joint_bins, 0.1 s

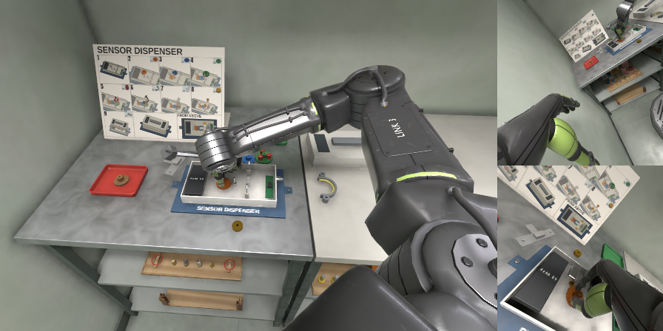R joints 92 48 -110 113 48 -84 113, 490 -250 836, 1 1 -100, 77 -64 0, 4, tips 15 33 125, 16 59 126, 7 44 69, -10 41 61, -21 40 55. L joints -18 70 70 121 107 -107 -7, 268 415 1075, 0 0 -100, -85 53 0, 96, tips 15 12 123, 21 -106 124, 4 -106 125, -13 -107 122, -28 -104 102. Torso joints 366. Base. Head -36 45. Camera 87 -47 1337, 57 -41 -71, -59 -81 0

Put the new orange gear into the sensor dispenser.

128 128 128 128 128 128 128 3 128 124 129 127 132 129 128 128 128 128 128 128 128 128 128 128 128 128 128 128 128 128 255 128 128 128 128 128 128 128 128 128 128 128 128 128 128 128 128 128 128 128 128 128
